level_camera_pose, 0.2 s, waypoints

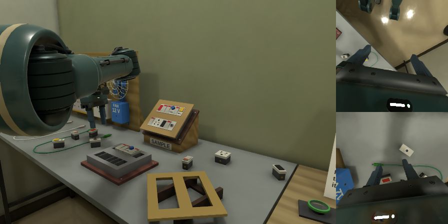R -289 254 895, 12 99 -7, -41 -1 -91, 56. L -587 88 616, 0 100 0, -100 0 -1, 110. Base. Camera 1116, 0 22 97, 100 0 0
R428564474512599493459499409056 L353522404500600500400500499110 B500500500

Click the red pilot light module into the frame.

R420565483505600498465500406056
